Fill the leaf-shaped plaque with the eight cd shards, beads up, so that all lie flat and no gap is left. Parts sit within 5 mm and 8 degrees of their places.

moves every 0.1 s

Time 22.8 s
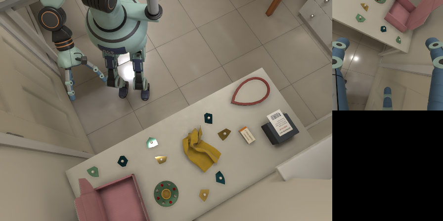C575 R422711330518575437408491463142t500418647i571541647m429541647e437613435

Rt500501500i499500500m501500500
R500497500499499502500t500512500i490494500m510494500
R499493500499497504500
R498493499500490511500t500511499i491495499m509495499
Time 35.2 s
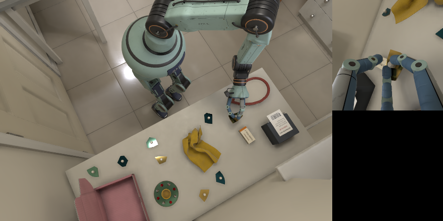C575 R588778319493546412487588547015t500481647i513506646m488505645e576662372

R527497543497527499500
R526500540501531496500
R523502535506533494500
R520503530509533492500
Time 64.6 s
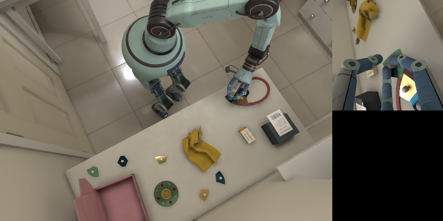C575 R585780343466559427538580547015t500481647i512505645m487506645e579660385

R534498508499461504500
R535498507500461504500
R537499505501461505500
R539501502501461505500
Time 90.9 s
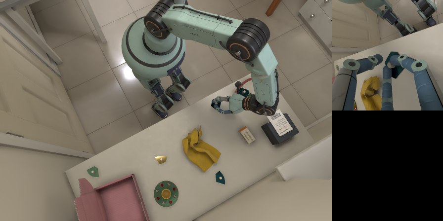C575 R566777334430568519565573479016t500481647i513506646m487506646e567664352

R549498524499462498500
R549498524499462499500
R548500524498462499500
R549501523498461500500
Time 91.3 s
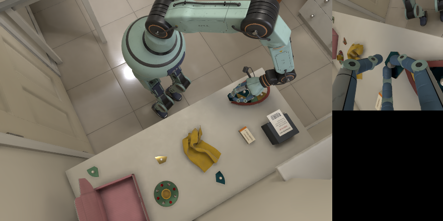C575 R587777344432570476568572518016t500481647i513506646m487506646e578664372

R547502522498462501500
R546504521498462502500
R544507520497462504500
R540510519497464506500
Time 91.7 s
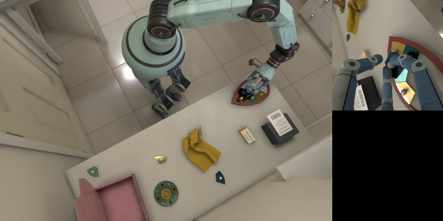C575 R608778352455566440545575549016t500481647i513506646m487506646e583668389

R528514516498473505500
R517516512498482504500
R509512507499490502500
R503508503500497501500
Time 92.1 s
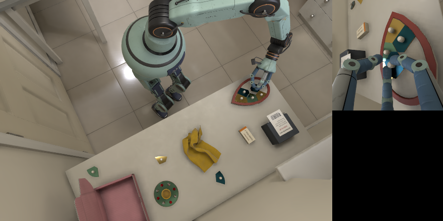C575 R618784357470562427523578558016t500481647i513506646m487506646e586674397

hold
R500501500
hold
hold
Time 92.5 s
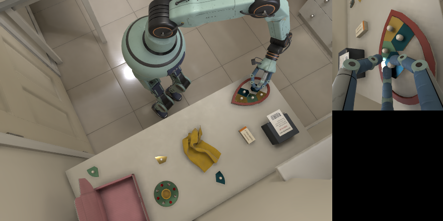C575 R618785357470562427523578558016t500481647i513506646m487506646e587675397

R499504500500499501500
R499507500501499502500
R499507500501499502500
R500506500
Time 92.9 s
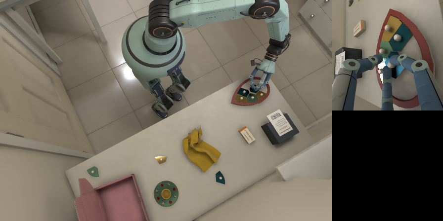C575 R618788357470562428520578559016t500481647i513506646m487506646e587676397

R500506500
R500505500
R500504500
R500504500
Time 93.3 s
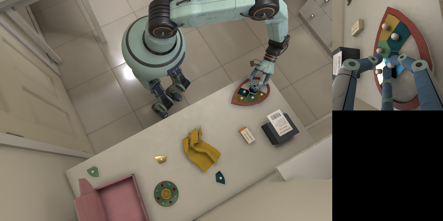C575 R618790357470562428520578559016t500481647i513506646m487506646e588678397

R500503499
R500501497
hold
R500500499
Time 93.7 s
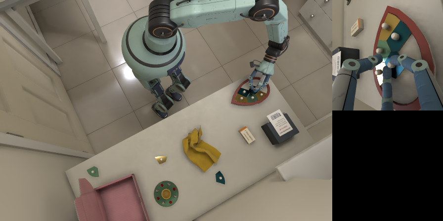C575 R618790357470562428520578559016t500481647i513506646m487506646e588679397

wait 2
Ri503502500m497502500
hold
Ri503502500m497502500
Ri503502499m497502499
Ri502502500m498502500
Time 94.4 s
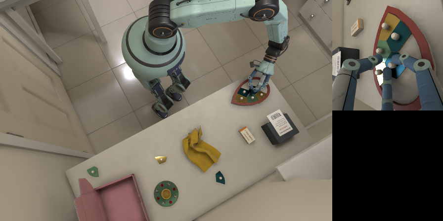C575 R618790357470562428520578559021t500481647i516508646m484508646e588679397

Ri501501501m499501501
hold
hold
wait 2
R499495498500501500500
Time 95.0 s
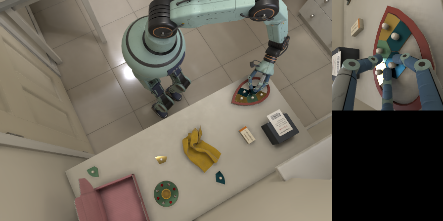C575 R618790357470562428520578559023t500481647i517509647m483509647e588679397

R497490495500504499500
R488485488501514497500
R478484482503525495500
R471485477504532494500
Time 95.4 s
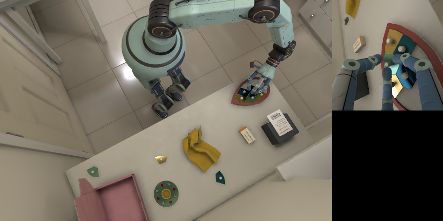C575 R610784351456566439540575553023t500481647i517509647m483509647e586674391

R468489476504536494500
R466493475505537495500
R463494475505538496500
R462496475505538497500
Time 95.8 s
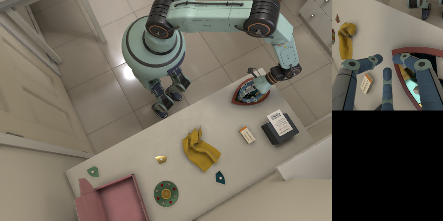C575 R597781343438572470566569530022t500481647i517509646m483509647e581669374

R462497475504537497500
R461498475504537498500
R459498475505538498500
R459499475505537498500
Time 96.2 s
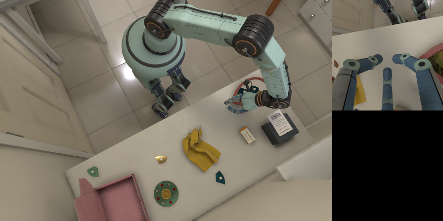C575 R580780333436575513575566493022t500481647i517509646m483509647e571667355

R459500475505537498500
R458500476504537498500
R457500477504537498500
R457501478504537498500
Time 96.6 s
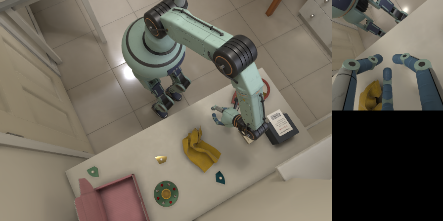C575 R561780322460575553560565453022t500481647i517509646m483509647e555666337

R456502478504537498500
R455502478503538498500
R455502479503537498500
R455502480503537498500
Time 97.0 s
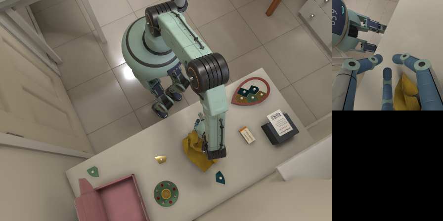C575 R545780315493573568532567433022t500481647i517509646m483509647e533666323

R455502480502537497500
R454502481501537497500
R453502482501538498500
R454503482501537498500
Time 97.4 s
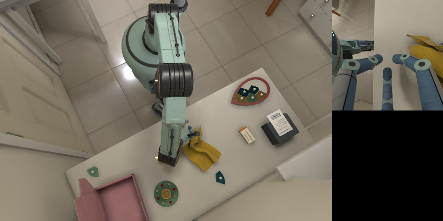C575 R524781304539570560488568428022t500481647i517509646m483509647e508665316

R454503482500537498500
R452503483500537499500
R452503482500537499500
R451503482500537499500
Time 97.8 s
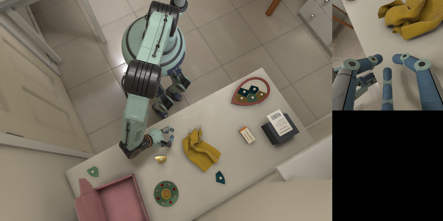C575 R504783295567569529453569445022t500481647i517509646m483509647e485665317

R450503483500537499500
R449503483500538499500
R449503482501538499500
R448504481501538499500
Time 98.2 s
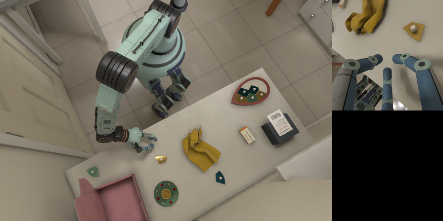C575 R482784286573567489432571481022t500481647i517509646m483509647e465665323

R447504481501538499500
R446503482501538499500
R446503482501537498500
R445503481501537497500
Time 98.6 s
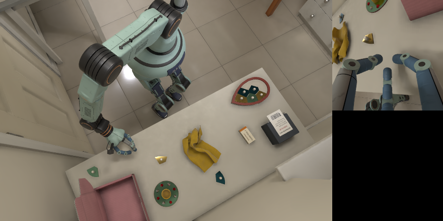C575 R457786277558566453435573521022t500481647i517509646m483509647e453666329

R445503481501538497500
R446503482501538496500
R447502483501537494500
R449501484500537493500
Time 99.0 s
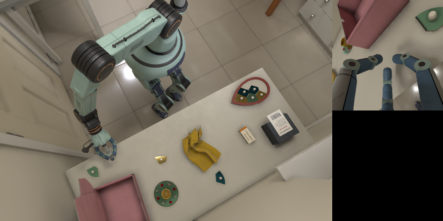C575 R435787269533564431458576550022t500481647i517509647m483509647e446667333

R452500485499536492500
R462499489499530493500
R472498493499523495500
R484498497499514497500
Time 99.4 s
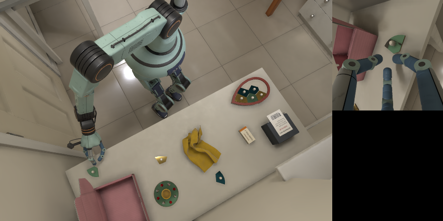C575 R416786265505561421495579561022t500481647i517509647m483509647e444669333

R493498499499507498500
R498498499500503500500
hold
hold
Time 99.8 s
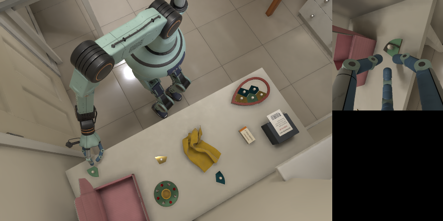C575 R415786264501561421498579561022t500481647i517509646m483509647e445668333

hold
R499502493
R497504484500499500500
R495508474500499499500
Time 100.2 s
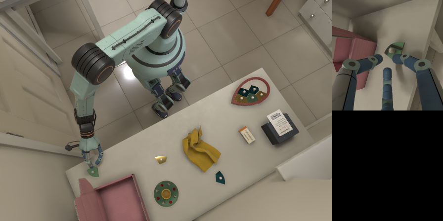C575 R414787260502561421498579561022t500481647i517509646m483509647e445670332

R494511469500499499500
R496513476500499500500
R498513487
R499509494
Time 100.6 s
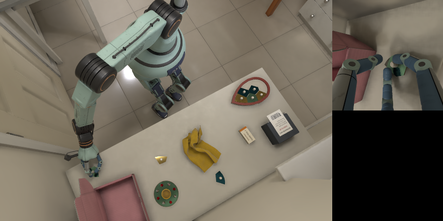C575 R412793251504561421497579561022t500481647i517509646m483509647e445678328

R499505498
R500502500
hold
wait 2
Ri494497498m506497498
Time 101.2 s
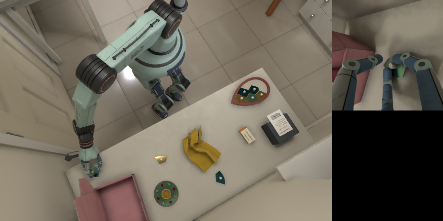C575 R412793251503561421497579561022t500481647i517509646m483509647e445680328

hold
Ri494497498m506497498
Ri494497498m506497498
Rm506497498
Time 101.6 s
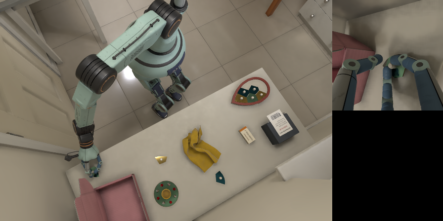C575 R412793251503561421497579561016t500481647i513506645m487506645e445680328

Rm506498498
Ri495499498m506499498
hold
Ri494500498m505500498
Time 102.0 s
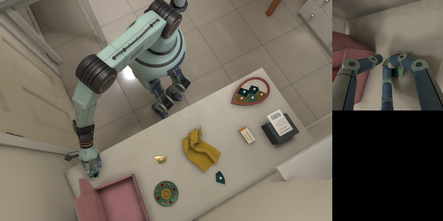C575 R412793251503561421497579561015t500481647i513505645m488505646e445680328

hold
hold
R500494500
R500486500
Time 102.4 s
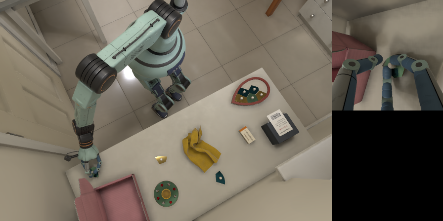C575 R412792251503561421498579561015t500481647i513506646m488506646e445679328

R500480500
R500479500
R500486500
hold
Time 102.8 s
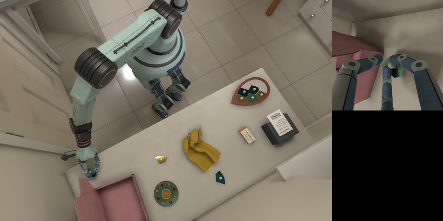C575 R412785251503561421497579561015t500481647i513506646m488506646e447673329

hold
hold
R504500503501499499500
R510500507
R521498514502497497500
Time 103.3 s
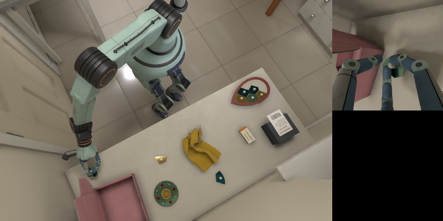C575 R414785252504562422498579562015t500481647i513506646m488506646e447671330

R533497521504495496500
R543495526504494495500
R550495529504492494500
R554496529505491494500
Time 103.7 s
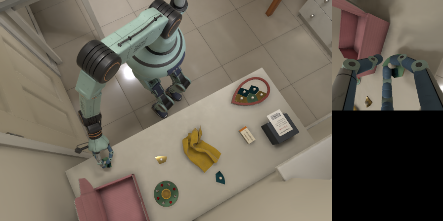C575 R429783261513565425498576565015t500481647i513506646m488506646e452663331

R554496528505491494500
R555496528505490494500
R555496528505490494500
R556496527504490494500
